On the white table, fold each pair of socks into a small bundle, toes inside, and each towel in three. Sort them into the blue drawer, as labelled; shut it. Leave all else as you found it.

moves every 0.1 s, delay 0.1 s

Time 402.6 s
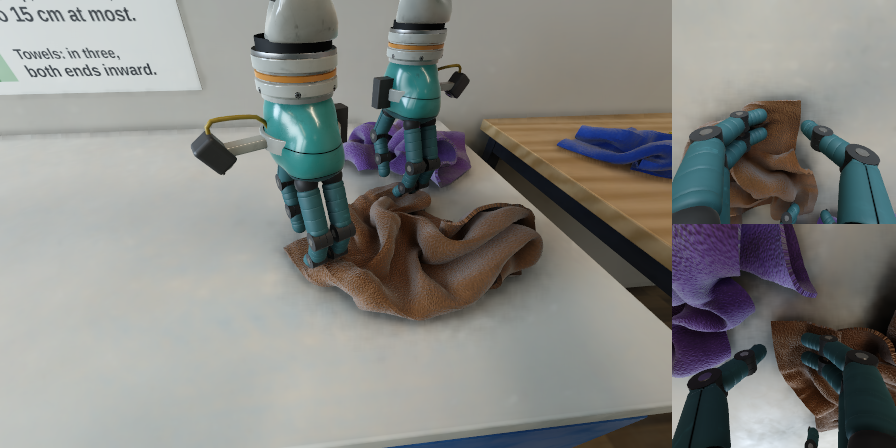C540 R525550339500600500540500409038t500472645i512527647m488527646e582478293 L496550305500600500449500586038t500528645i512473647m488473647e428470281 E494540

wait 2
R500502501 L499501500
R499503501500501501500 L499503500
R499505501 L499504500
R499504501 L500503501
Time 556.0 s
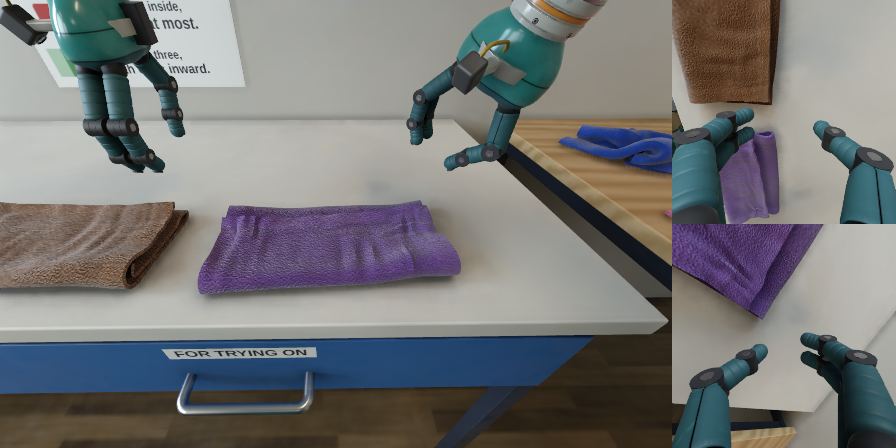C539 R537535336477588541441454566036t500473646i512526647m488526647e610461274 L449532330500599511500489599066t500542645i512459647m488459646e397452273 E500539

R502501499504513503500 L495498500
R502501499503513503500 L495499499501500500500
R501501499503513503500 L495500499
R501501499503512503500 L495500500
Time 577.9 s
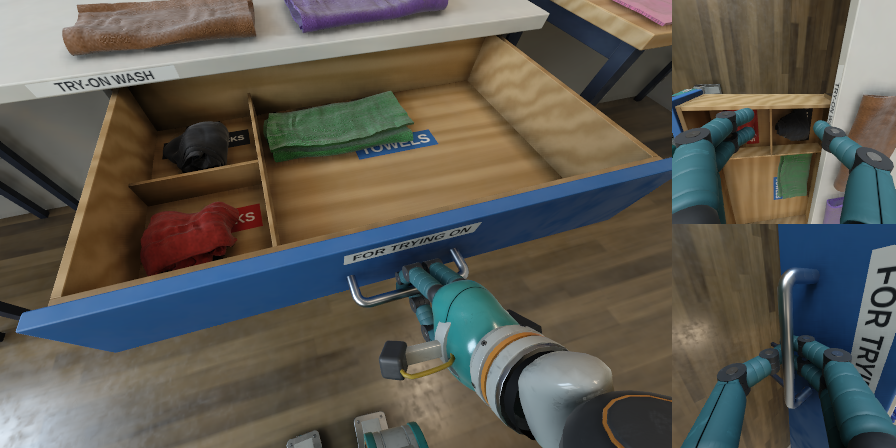C557 R527582279484577562479436574000t500499643i512504645m488503645e603520269 L419525316497599513475486596066t500542645i512459647m488459646e386445245 E486557

Rt500516489m500486492
Ri500488493
hold
Rt500505496i500496498m500495498
Rt500494501i500505502m500504501
Rt500485502i500514503m500513502
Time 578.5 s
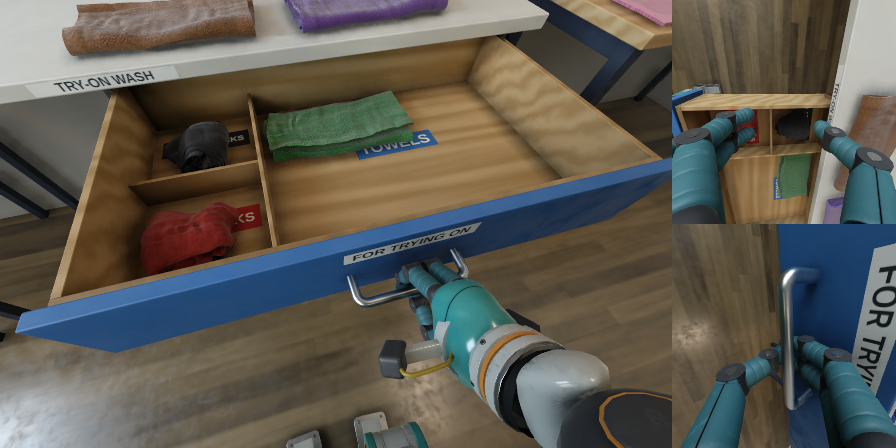C557 R527582279484577562479436574000t500497643i512504645m488504645e603520270 L419525316497599513475486596066t500542645i512459647m488459646e386445245 E486557

Rt500481502i500517502m500518502
Rm500515501
Ri500507500m500508500
Rt500497500i500502500
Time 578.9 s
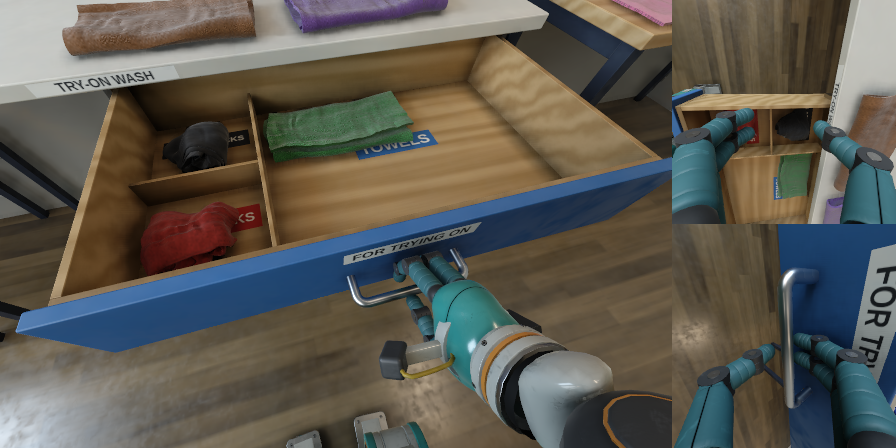C557 R527582279483577562479436574023t500479645i512520647m488520647e604520270 L419525316497599513475486596066t500542645i512459647m488459646e386445245 E486557

hold
Rt500501500m500499500
Ri500499500
hold
Rt500501501
Ri500499500m500499500
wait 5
R500499500500500501500
hold
hold
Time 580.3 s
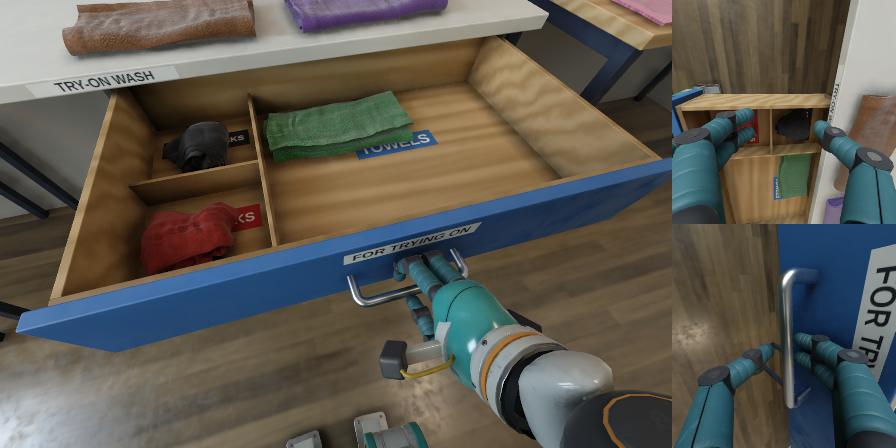C557 R527582279483576562480436574021t500480646i512519647m488518647e604519269 L419525316497599513475486596066t500542645i512459647m488459646e386445245 E486557

hold
R499495493
R499490488
R500489488
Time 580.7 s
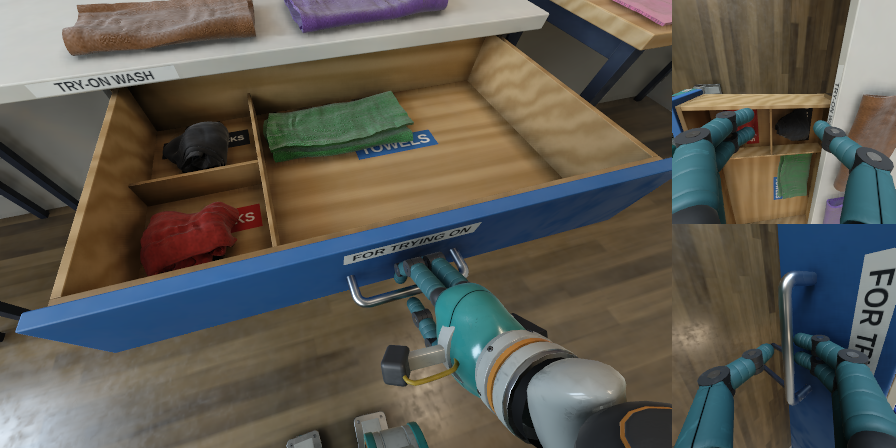C557 R527580277483576562480436574021t500480646i512519647m488519647e604520268 L419525316497599513475486596066t500542645i512459647m488459646e386445245 E486557

R501491491
R502492493
R502492494500499500500
R502493494
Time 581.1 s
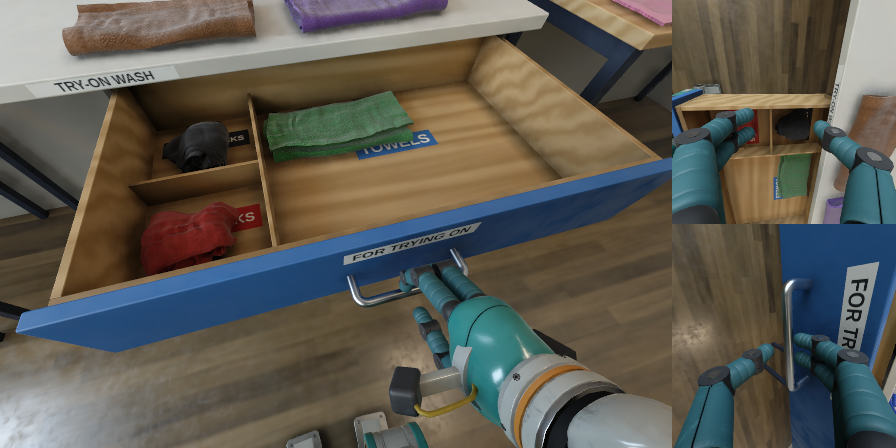C557 R527576273482576562479436574022t500480646i512519647m488519647e605521267 L419525316497599513475486596066t500542645i512459647m488459646e386445245 E486557

R501495496
R500497498
hold
R500500500
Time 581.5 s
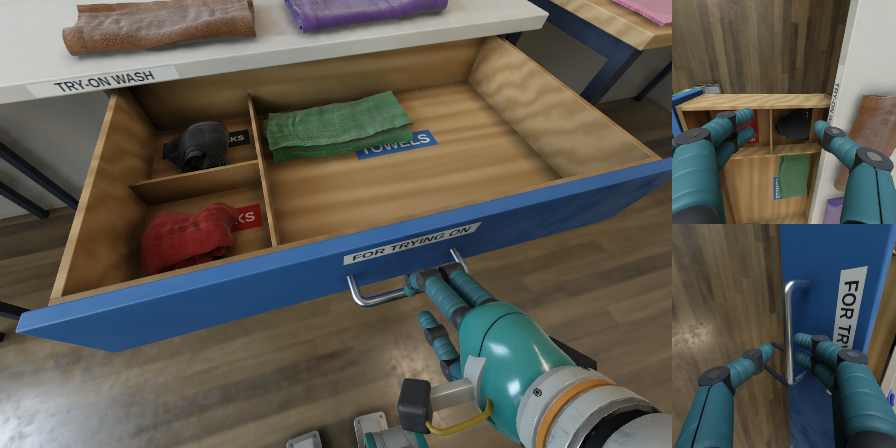C557 R528574272482576562479435573022t500480646i512519647m488519647e605521267 L419525316497599513475486596066t500542645i512459647m488459646e386445245 E486557

hold
R501500500500501500500
R502500499500504500500e496503500
R503500498500507499500
R503500498500507499500
hold
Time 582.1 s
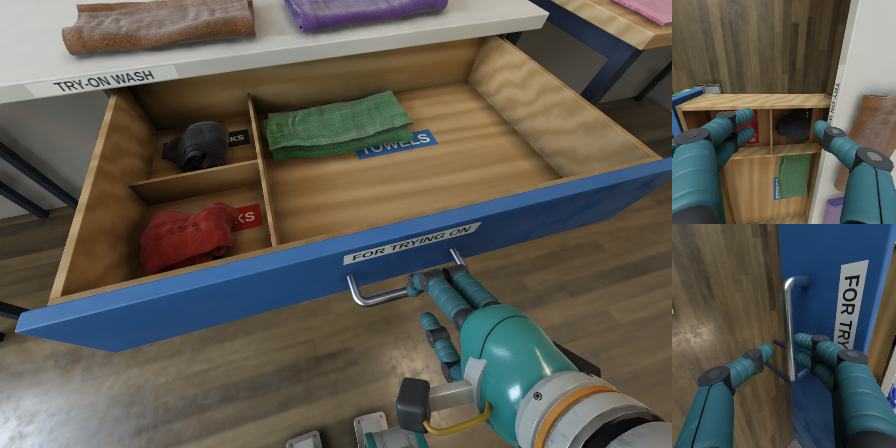C557 R529574272487577563484436575022t500480646i512519647m488519647e603523266 L419525316497599513475486596066t500542645i512459647m488459646e386445245 E486557

hold
hold
hold
Re507505483
Re514510467
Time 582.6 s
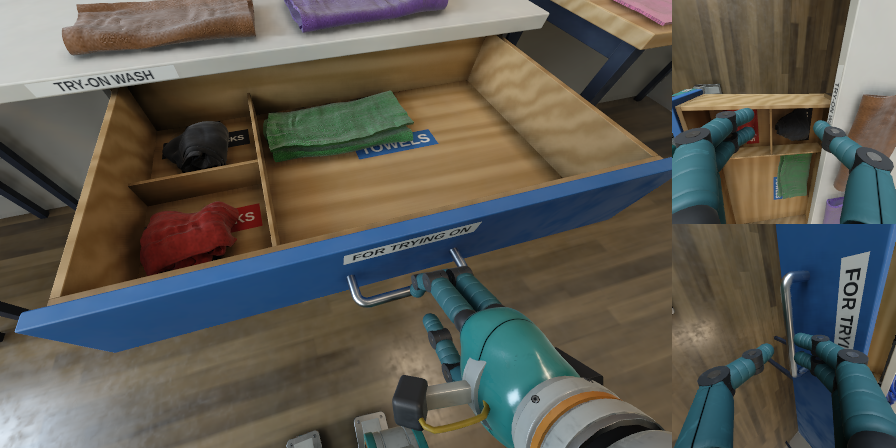C557 R529574271488576563485436575022t500480646i512519647m488519647e604524263 L419525316497599513475486596066t500542645i512459647m488459646e386445245 E486557

R501500500e514512460
Re512511458
Re509510457
Re506509456
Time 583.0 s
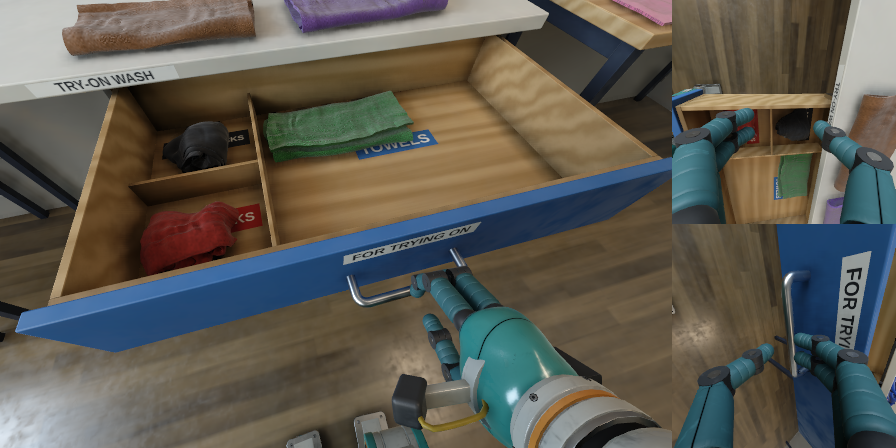C557 R529574271488577563485436575022t500480646i512519647m488519647e609529245 L419525316497599514475486596066t500542645i512459647m488459646e386445245 E486557

R501501500e503508455
R501500500501501501500e501507454
Re497506453
R501500500e494504453
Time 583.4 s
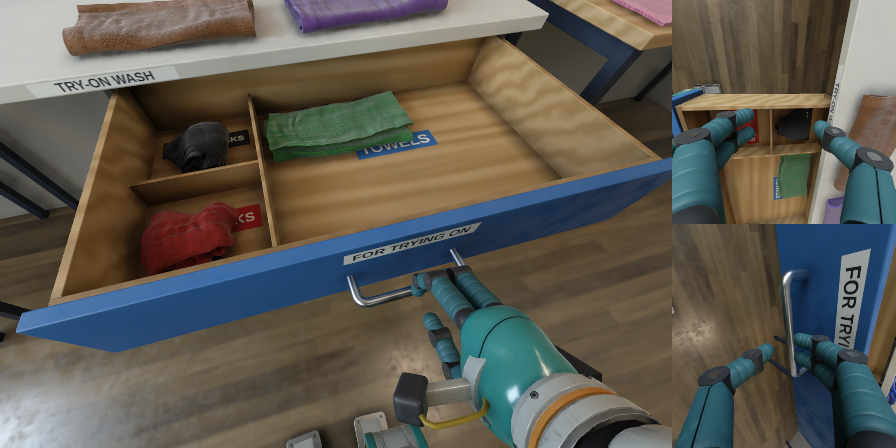C557 R529574271488576563486436575022t500480646i512519647m488519647e610532225 L419525316497599513475486596066t500542645i512459647m488459646e386445245 E486557

Re490502453
Re486501453
Re483500454
R501501500e480498454
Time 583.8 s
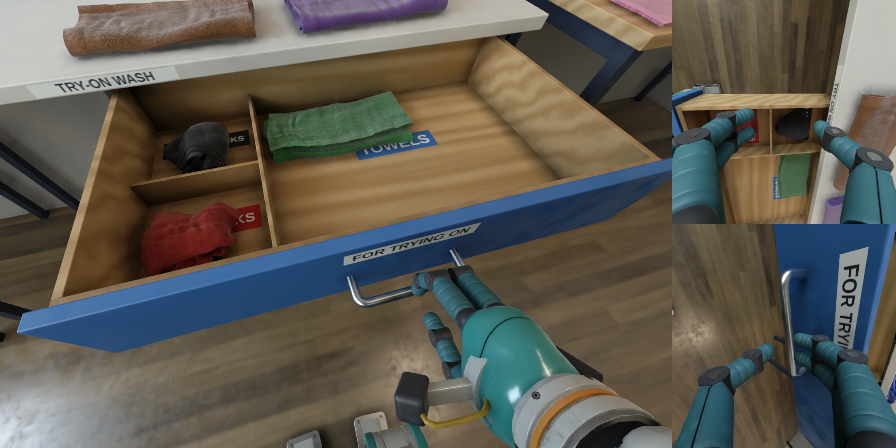C557 R529575271488576564486435575021t500480646i512519647m488519647e604533205 L419525316497599513475486596066t500542645i512459647m488459646e386445245 E486557

Re476497457
R500500500500500499500e473496458
R500500500e470494460
R504496503501499500500t500491500i500509500m500509500e481493473 L500498501499502501500
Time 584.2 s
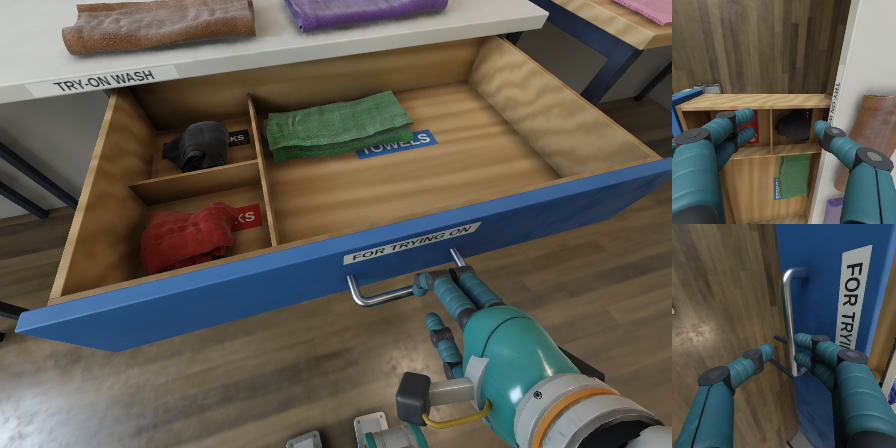C557 R529574271488576563485436575021t500480646i512519647m488519647e593531187 L419525316497599513475486596066t500542645i512459647m488459646e386445245 E486557

R509492506500498500500t500483500i500517500m500517500 L501501501497505501500
R512488510500497500500t500479500i500521500m500521500 L502501501496508502500
R512486511500497500500 L501500501497509502500
R511486511500497501500 L501500501497508502500
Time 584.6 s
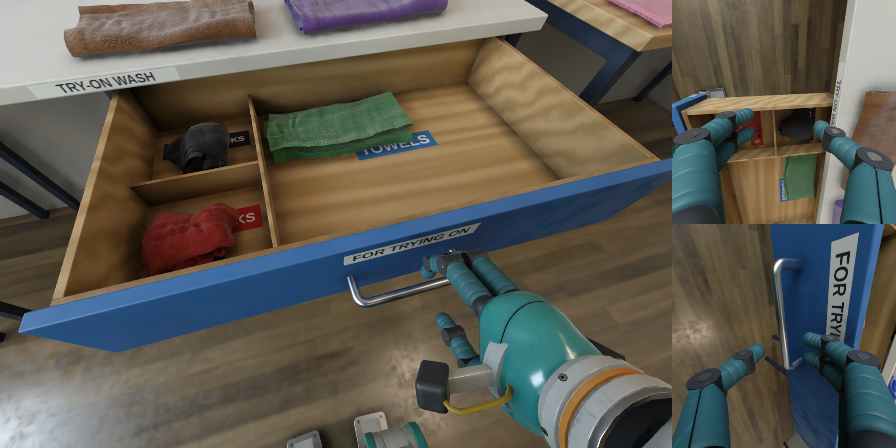C557 R533571275486576563482435574055t500463646i512535647m488535647e595530187 L419525316496599510484490598066t500542645i512459647m488459646e387446247 E486557

R511486511500497500500 L501500501496508502500
R511486511500496500500 L501500501495509503500
R511486512500496500500 L502500502496510503500
R509486512500497500500e497502499 L502500502496509503500
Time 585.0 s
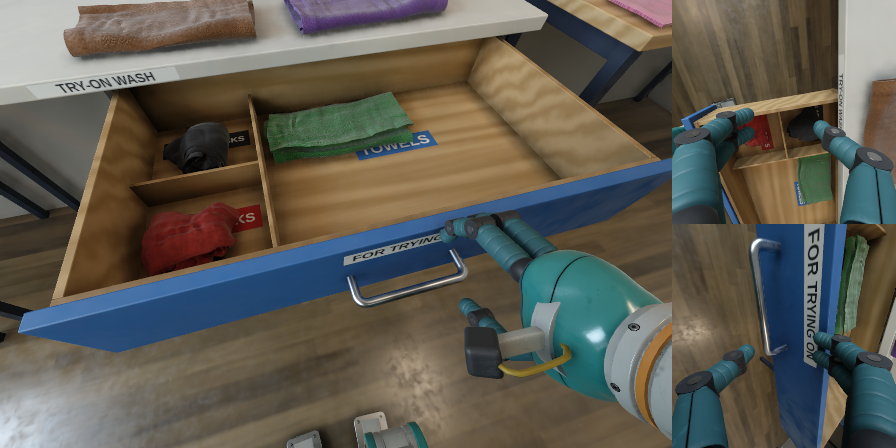C557 R537565279483576562479435573065t500458646i512540647m488540647e602530193 L420525316493600504498495600066t500542645i512459647m488459646e390446250 E486557

R507488510500497500500m500502500e460504472 L502500501496508502500
R505494505e436502457 L501501501496508502500
R503498501e453499471
Re480498489 L501499500
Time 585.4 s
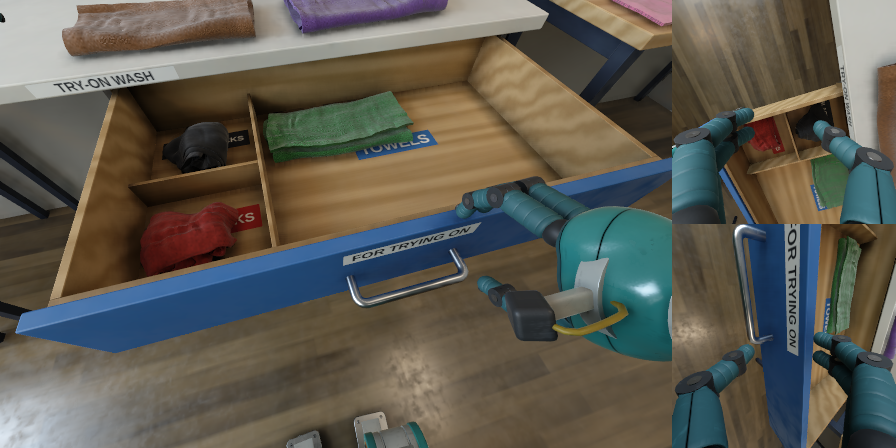C557 R540560283481577561477436573065t500458646i512540647m488541647e584530181 L420525317490600500510501599066t500542645i512459647m488459646e392446253 E486557

hold
R501501500
hold
hold
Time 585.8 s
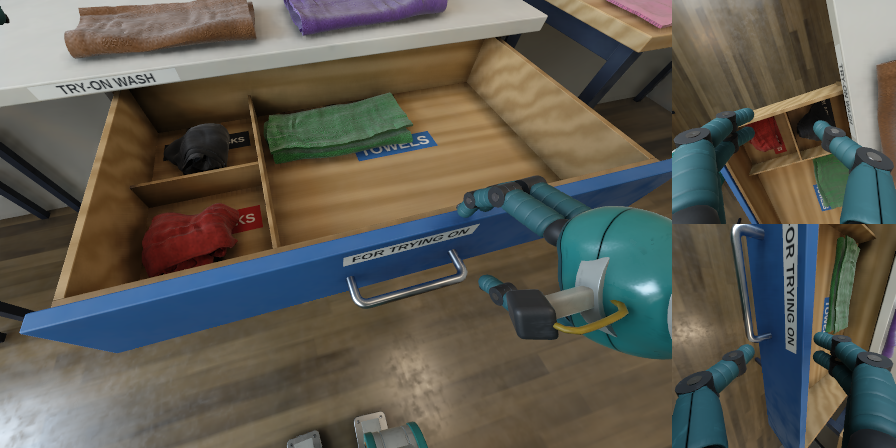C557 R540561283481576561476436573066t500458646i512540647m488541647e582531181 L421526317490600500510501599066t500542645i512459647m488459646e393447253 E486557

L499498501
L499499500
L499499500
hold
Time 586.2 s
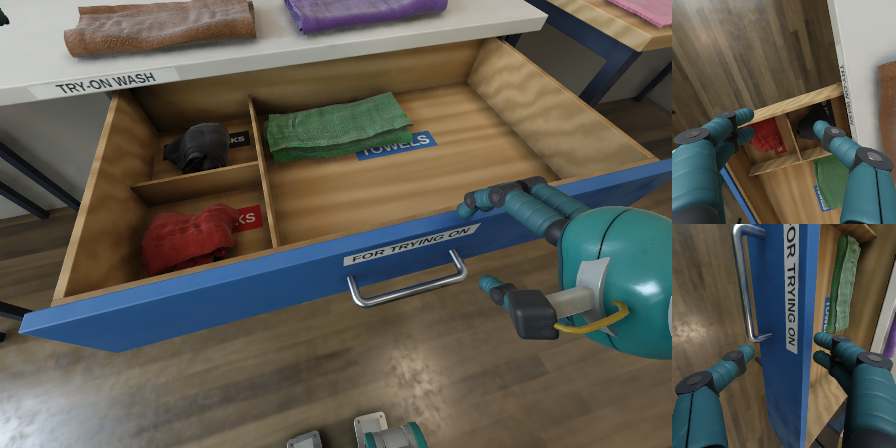C557 R540561283481576562476435573066t500458646i512540647m488541647e583531181 L420525317490600500510501600066t500542645i512459647m488459646e392446253 E486557

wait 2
B500501500
B501502500
B503503500
B504504500
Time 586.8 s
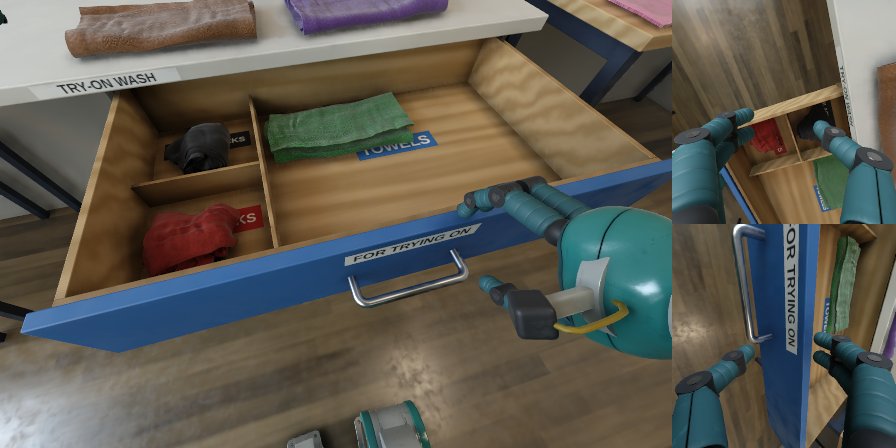C557 R540561283481576562476435573066t500458646i512540647m488541647e582531181 L420525317490600500510501600066t500542645i512459647m488459646e392446253 E486557

B505505500
B506506500
B506507500
B506507500
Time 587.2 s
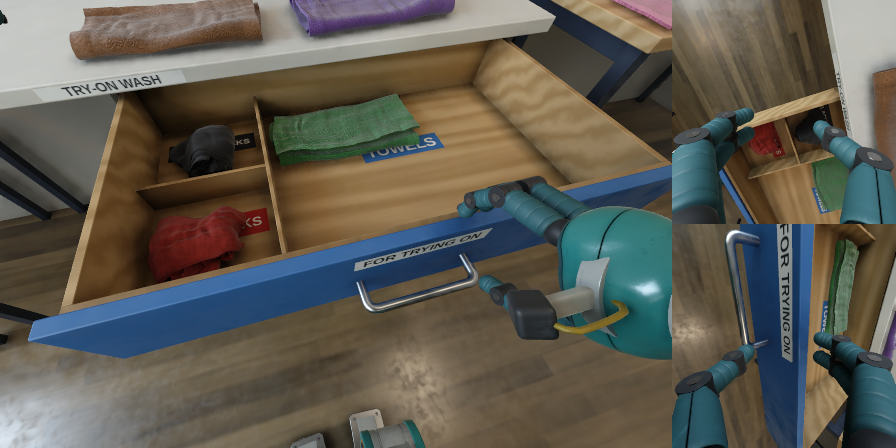C557 R540561283481576562476435573066t500458646i512540647m488541647e583531180 L420525317490600500510501600066t500542645i512459647m488459646e393446252 E486557

B507507500
B507507500
B507508500
B506507500
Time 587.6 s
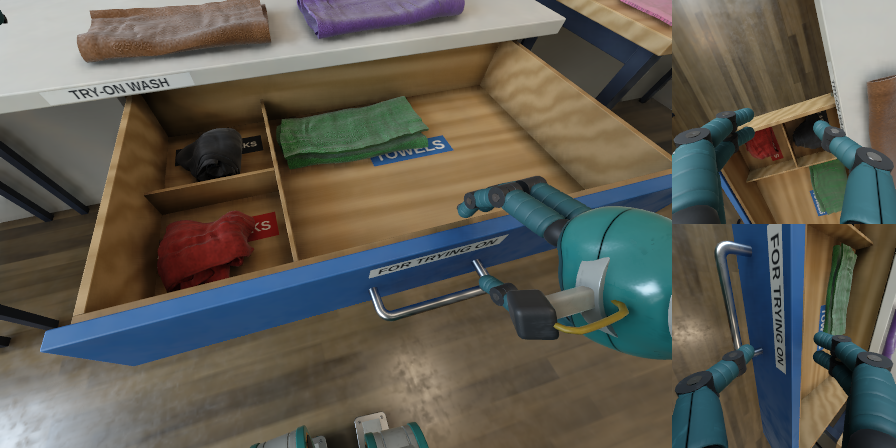C557 R540561283481576562476435573066t500458646i512540647m488541647e582531181 L420525317490600500510501600066t500542645i512459647m488459646e392446253 E486557

B506507500
B506506500
B505506500
B504505500
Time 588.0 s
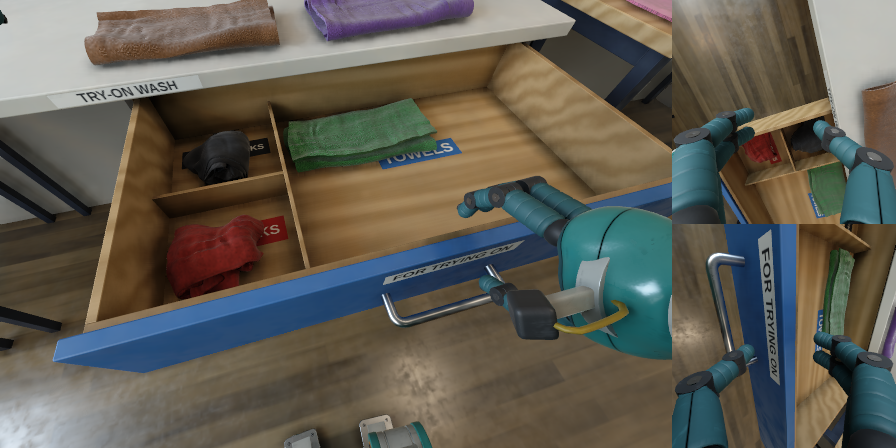C557 R540561283481576562476435573066t500458646i512540647m488541647e583531181 L420525317490600500510501600066t500542645i512459647m488459646e392446253 E486557

B503504500
B502502500
hold
hold
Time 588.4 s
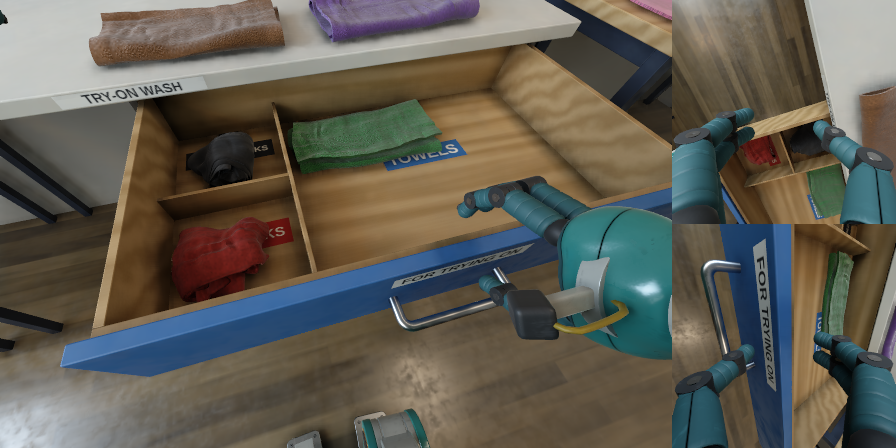C557 R540561283481576562476435573066t500458646i512540647m488541647e583531181 L420525317490600500510501600066t500542645i512459647m488459646e393446253 E486557

B501500500
hold
B501501500
B501502500
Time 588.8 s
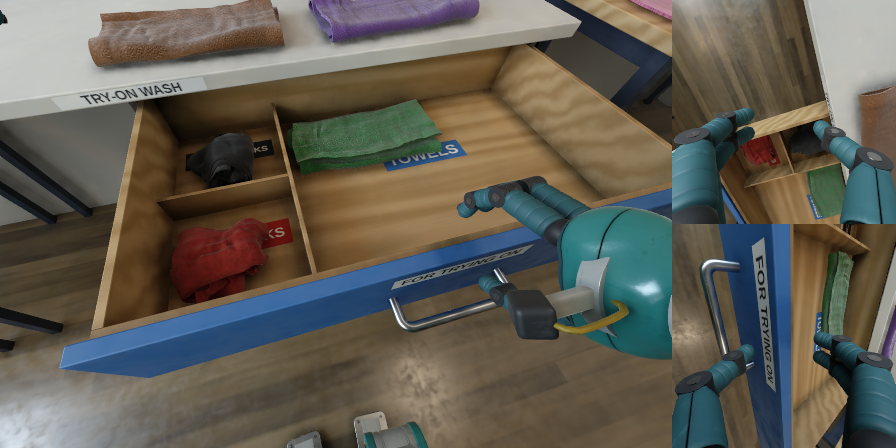C557 R540561283481576562476435573066t500458646i512540647m488541647e583531181 L420525317490600500510501600066t500542645i512459647m488459646e392446253 E486557

hold
B501502500
B502502500
B502502500
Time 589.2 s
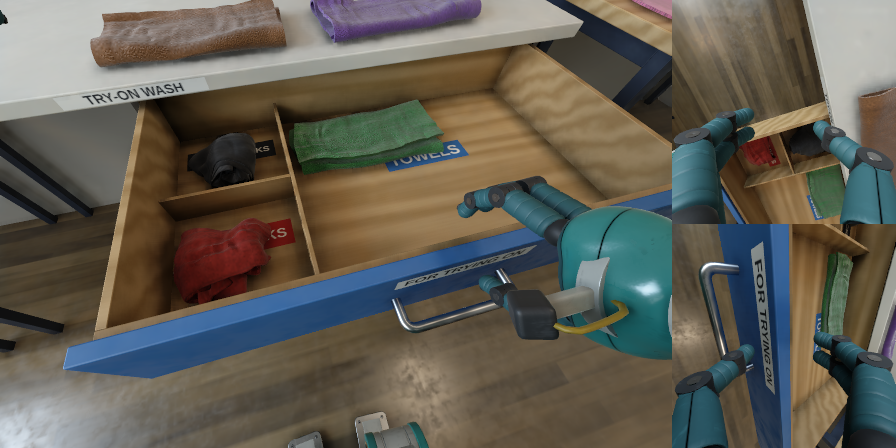C557 R540561283481576562476435573066t500458646i512540647m488541647e583531181 L420525317490600500510501600066t500542645i512459647m488459646e393446253 E486557

B502502500
B503502500
B503503501
B503503501
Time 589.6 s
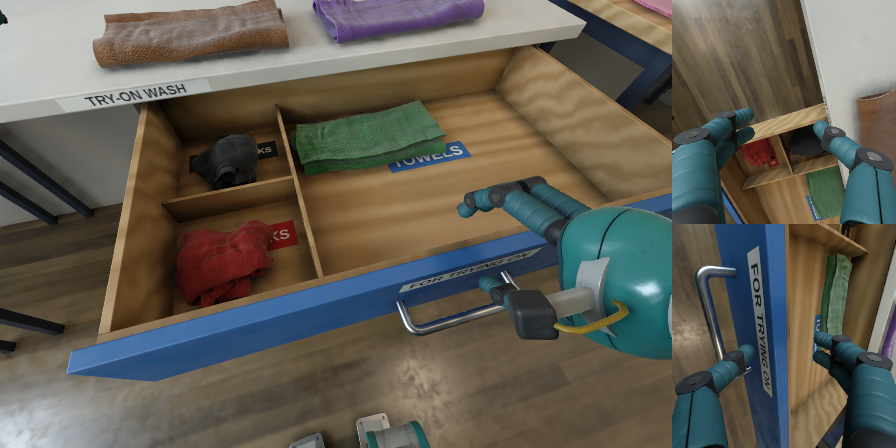C557 R540561283481576562476435573066t500458646i512540647m488541647e582531181 L420525317490600500510501600066t500542645i512459647m488459646e392446253 E486557

B503503500
B503503499
B503504500
B503504500
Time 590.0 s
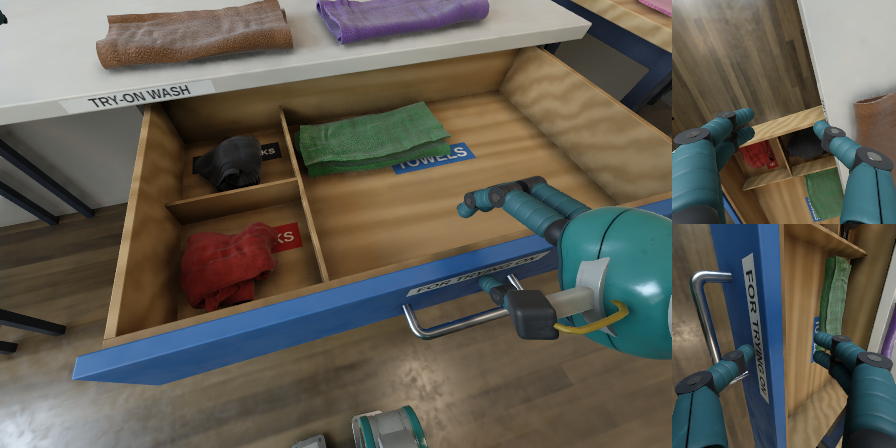C557 R540561283481576562476435573066t500458646i512540647m488541647e582531181 L420525317490600500510501600066t500542645i512459647m488459646e392446253 E486557

B503504500
B503504500
B504504500
Rt500502500 B504504500
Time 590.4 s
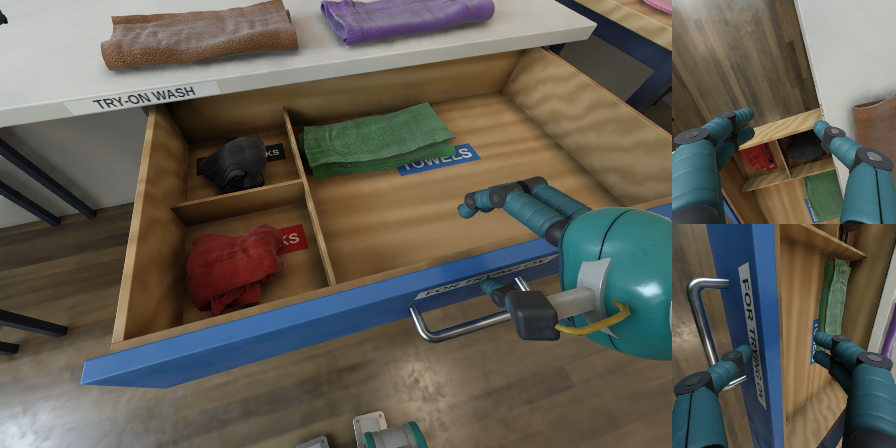C557 R541561283481577561476436573068t500456646i512540647m488541647e583531181 L420525317490600500510501600066t500542645i512459647m488459646e392446253 E486557

B504504500
Rt500505500 B503504500
B503504500
Rt500508500 B504504501
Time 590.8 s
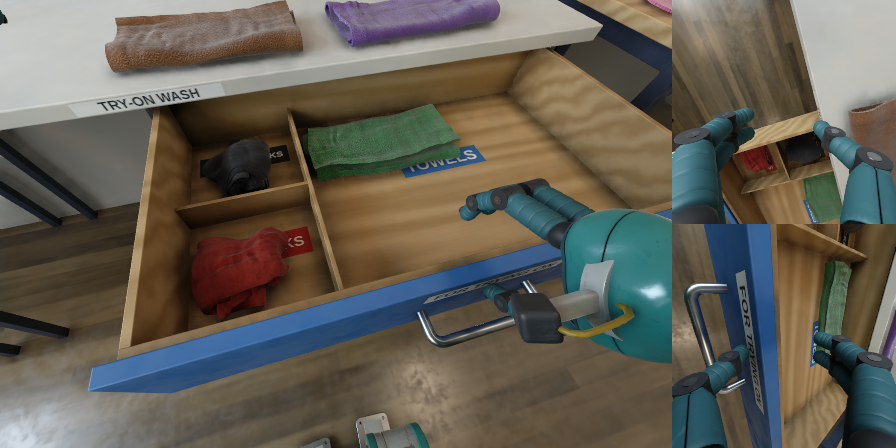C557 R541561282481577561476436573071t500453645i512540647m488541647e583531181 L420525317490600500510501600066t500542645i512459647m488459646e392446253 E486557

Rt500509500 B504504501
Rt500511500 B504504500
Rt500513500 B504504500
Rt500515500 B504504500
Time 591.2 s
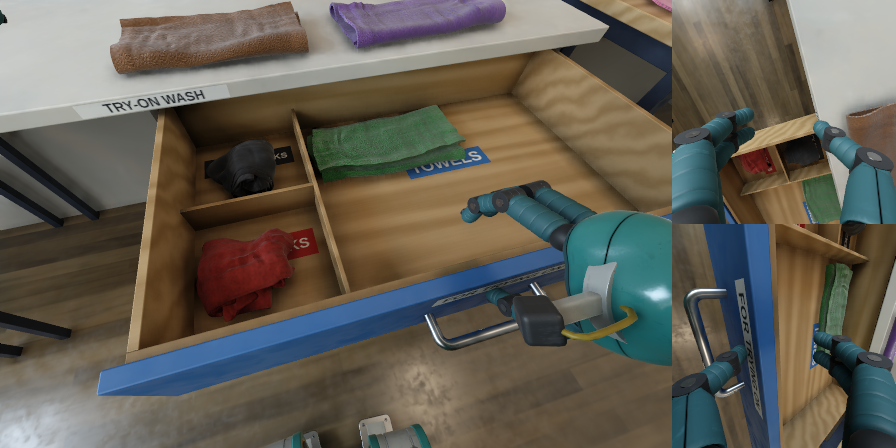C557 R541561282482578560475437574073t500451645i512540647m488541647e583531181 L420525317490599500510501600066t500542645i512459647m488459646e392446253 E486557

Rt500516500 B503503500
Rt500517500 B503503500
Rt500518499 B503503500
Rt500519499 B503504500
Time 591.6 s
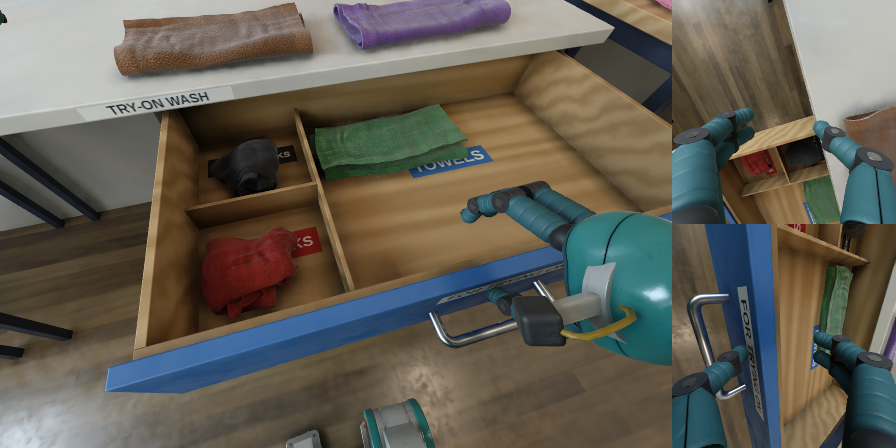C557 R541562282482578560475437574071t500453645i512540647m488541647e583531181 L420525317490599500510501600066t500542645i512459647m488459646e392446253 E486557

Rt500519499 B503504500
Rt500519499 B503503500
Rt500519499 B503502500
Rt500518498 B502502500
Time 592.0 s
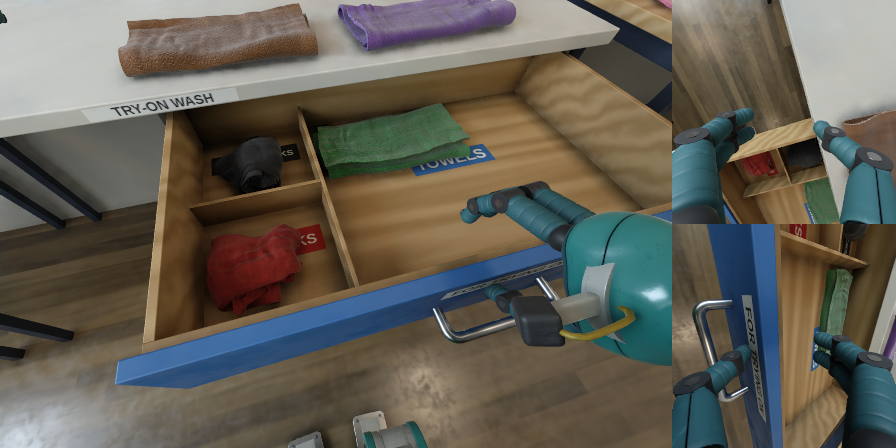C557 R541562282482578560475437574067t500456646i512540647m488541647e583531181 L420525317490600500510501600066t500542645i512459647m488459646e392446253 E486557

Rt500518498 B502502500
B502502500
B502502500
B502502500
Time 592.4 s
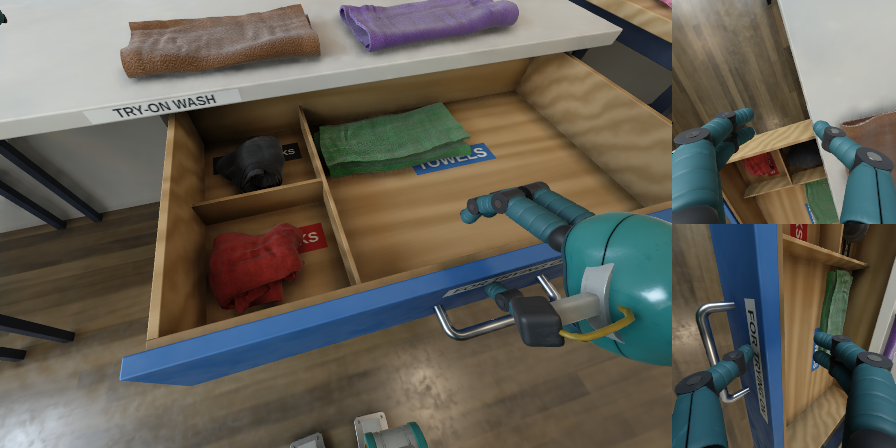C557 R541562282482578560475437574065t500459646i512540647m488541647e583531181 L420525317490600500510501600066t500542645i512459647m488459646e392446253 E486557

hold
B501501500
Rt500515498
B500501500
Rt500514498
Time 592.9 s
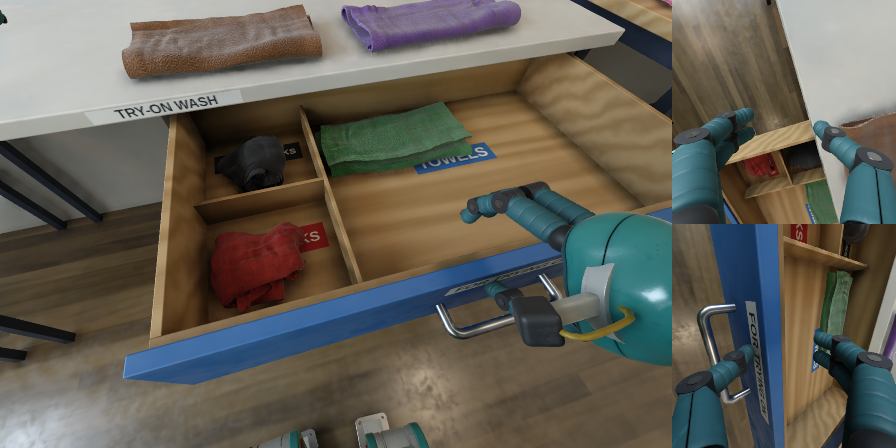C557 R541562282482578560475437574064t500460645i512540647m488541647e583531180 L420525317490599500510501600066t500542645i512459647m488459646e392446253 E486557

B503503500
B509509500
Rt500513499 B516517500
Rt500512499 B519521501
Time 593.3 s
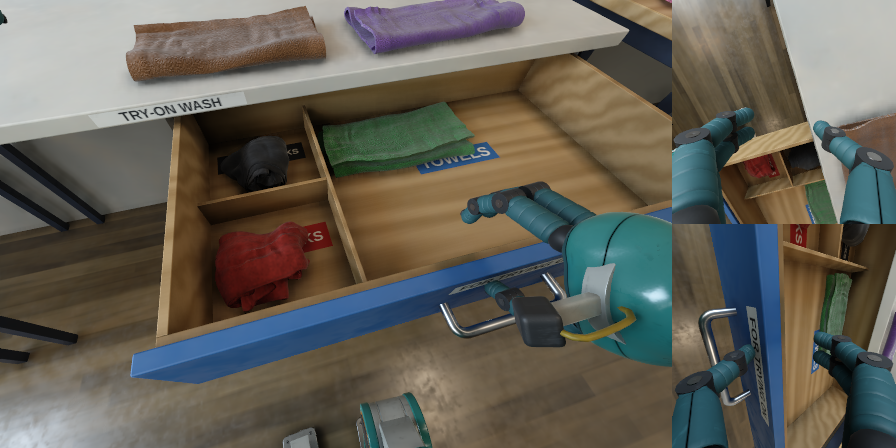C557 R541562282481578560476437574064t500460645i512540647m488541647e582531181 L420525317490599500510501600066t500542645i512459647m488459646e391446253 E486557

B518520501
B511512500
Rt500511499
hold
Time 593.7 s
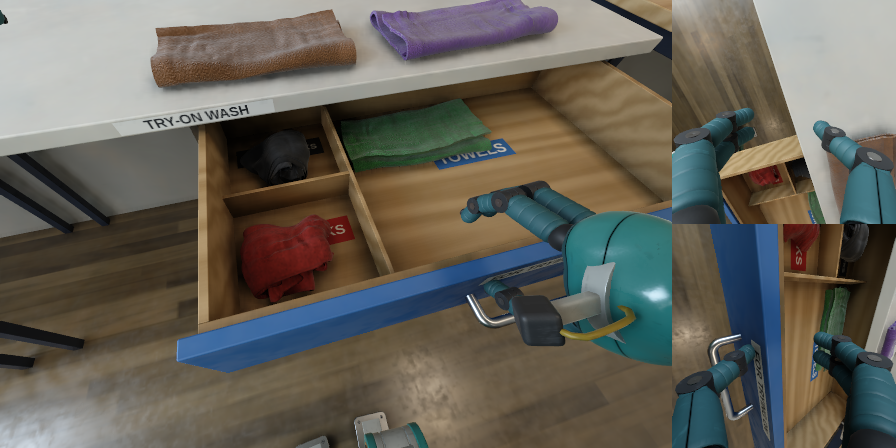C557 R541561282482578560475437574063t500460645i512540647m488541647e583531180 L420525317490600500510501600066t500542645i512459647m488459646e393446253 E486557

Rt500510499
hold
Rt500507500
hold
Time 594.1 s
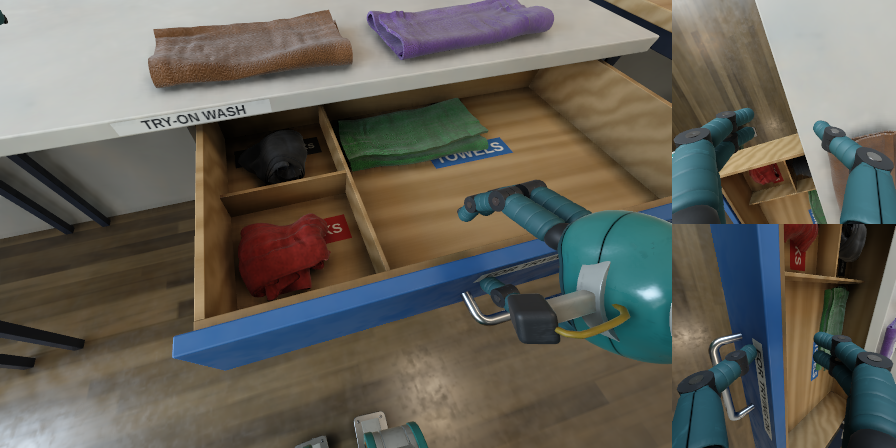C557 R541561282481577561476437573062t500462645i512540647m488541647e583531180 L420525317490600500510501600066t500542645i512459647m488459646e393446253 E486557

Rt500506500
Rt500505499
hold
Rt500504499
R500500500500500500500 E506492
Rt500504500 E521468
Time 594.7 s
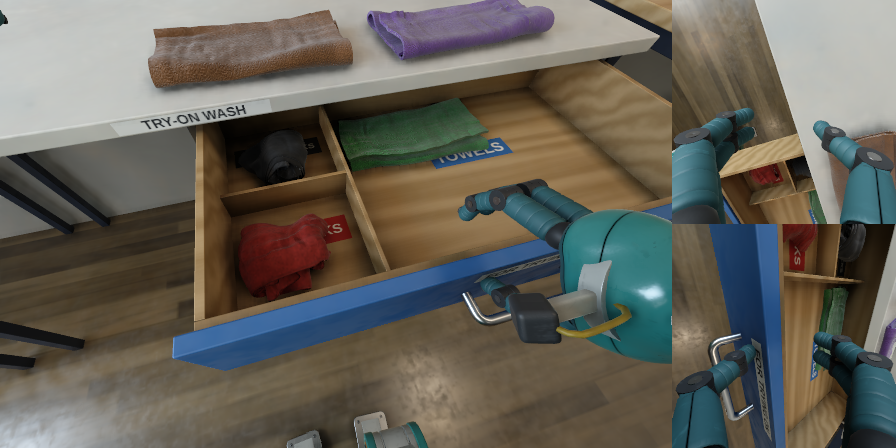C557 R541561282481577561476436573063t500460645i512540647m488541647e583531180 L420525317490600500510501600066t500542645i512459647m488459646e392446253 E486557

Rt500503500 E540440
Rt500502500 E552421
Rt500501500 E550424
E534448
